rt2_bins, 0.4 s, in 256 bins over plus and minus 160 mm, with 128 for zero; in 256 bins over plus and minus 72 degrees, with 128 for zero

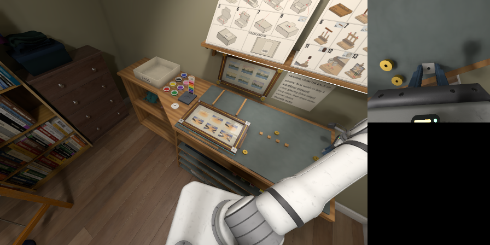R 557 -485 841, 0 0 -100, 83 -56 0, 28. Base. Camera -4 173 1526, 59 19 -78, 30 -95 0

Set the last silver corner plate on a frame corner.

0 128 130 139 128 128 128 211 128 128 128
